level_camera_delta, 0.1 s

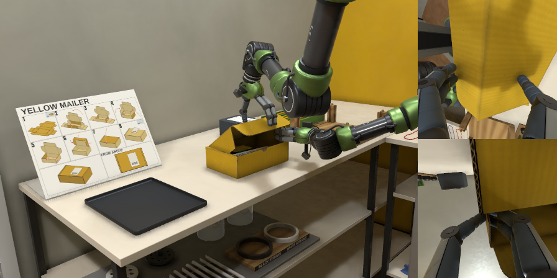R 229 402 1438, -75 4 66, -66 1 -75, 0, tips 0 -8 144, 12 6 145, -12 6 146. L 153 351 1377, 17 96 -20, -63 27 73, 108, tips 0 64 145, 12 -62 147, -12 -61 147. Base. Camera 1306, -1 28 96, 100 5 0

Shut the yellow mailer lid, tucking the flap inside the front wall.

R500500500500500499500t500498500i500502500m500502500 L500501500500500500499t500499501i500500500m500500500 B500500500
